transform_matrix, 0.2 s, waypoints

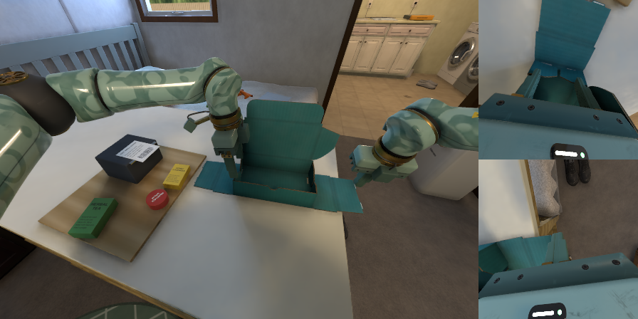R 625 -234 15, 21 3 -98, 4 -100 -3, 0. L 570 98 63, 0 -15 -99, 100 4 -1, 66. Base. Head 14 42. Camera 238 -2 392, 71 20 -67, 25 -97 -2
right matrix: 0.978 0.038 0.206 0.625 0.032 -0.999 0.033 -0.234 0.207 -0.025 -0.978 0.015; gripper: 0.000
left matrix: -0.043 0.999 -0.001 0.570 0.988 0.043 -0.145 0.098 -0.145 -0.007 -0.989 0.063; gripper: 0.066
base: 0.000 0.000 0.000
head: 0.250 0.732

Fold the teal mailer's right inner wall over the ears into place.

right matrix: 0.981 0.031 0.193 0.624 -0.017 -0.970 0.241 -0.230 0.194 -0.240 -0.951 0.025
left matrix: -0.044 0.999 -0.010 0.570 0.989 0.042 -0.141 0.097 -0.141 -0.016 -0.990 0.051; gripper: 0.065
base: 0.000 0.000 -0.001
